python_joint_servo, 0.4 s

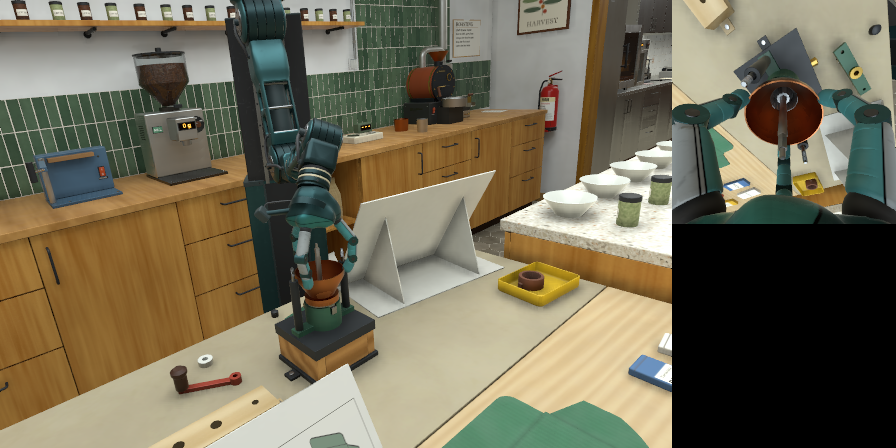R joints -16 12 104 -26 -85 -142, 485 69 993, 0 0 -100, -90 44 0, 88, tips 0 -53 152, 45 26 152, -45 26 152. Torso joints 834. Base. Camera 1247 50 1334, -95 7 -32, 10 99 -8
arm.servo_j([-0.285, 0.208, 1.811, -0.450, -1.476, -2.483])
arm.gripper.move(0.088)
arm.move_thumb(0.000, -0.053, 0.152)
arm.move_index(0.045, 0.026, 0.152)
arm.move_middle(-0.045, 0.026, 0.152)
torso.move(0.834)
base.move(0.000, 0.000, 0.000)

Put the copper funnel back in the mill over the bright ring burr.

arm.servo_j([-0.285, 0.209, 1.809, -0.451, -1.475, -2.482])
arm.gripper.move(0.093)
arm.move_thumb(0.000, -0.056, 0.152)
arm.move_index(0.047, 0.027, 0.153)
arm.move_middle(-0.046, 0.027, 0.152)
